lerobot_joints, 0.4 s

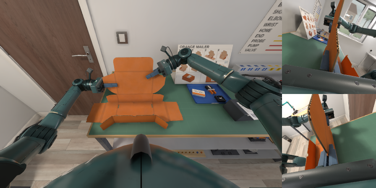R joints 77 31 -74 67 132 -69 -61, 555 -40 1052, -10 86 -50, 98 2 -17, 3. L joints 39 29 -23 63 126 -84 -76, 542 151 1003, 3 -100 0, -99 -3 17, 3. Torso joints 424. Base. Head 0 45. Camera 108 0 1354, 71 0 -71, 0 -100 0
{"right_j1.pos": 76.7, "right_j2.pos": 30.9, "right_j3.pos": -74.2, "right_j4.pos": 67.2, "right_j5.pos": 131.9, "right_j6.pos": -68.6, "right_j7.pos": -60.8, "right_grip.pos": 2, "left_j1.pos": 38.9, "left_j2.pos": 28.9, "left_j3.pos": -23.1, "left_j4.pos": 62.5, "left_j5.pos": 126.3, "left_j6.pos": -83.6, "left_j7.pos": -76.4, "left_grip.pos": 2, "t1.pos": 423.9, "forward.pos": 0.0, "left.pos": 0.0, "turn_left.pos": 0.0, "pan.pos": 0.1, "tilt.pos": 45.0}

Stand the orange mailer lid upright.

{"right_j1.pos": 75.3, "right_j2.pos": 29.2, "right_j3.pos": -74.1, "right_j4.pos": 63.7, "right_j5.pos": 131.8, "right_j6.pos": -69.5, "right_j7.pos": -63.0, "right_grip.pos": 0, "left_j1.pos": 39.6, "left_j2.pos": 28.1, "left_j3.pos": -23.9, "left_j4.pos": 60.4, "left_j5.pos": 125.5, "left_j6.pos": -84.2, "left_j7.pos": -76.6, "left_grip.pos": 0, "t1.pos": 422.6, "forward.pos": 0.0, "left.pos": 0.0, "turn_left.pos": 0.0, "pan.pos": 0.1, "tilt.pos": 44.9}
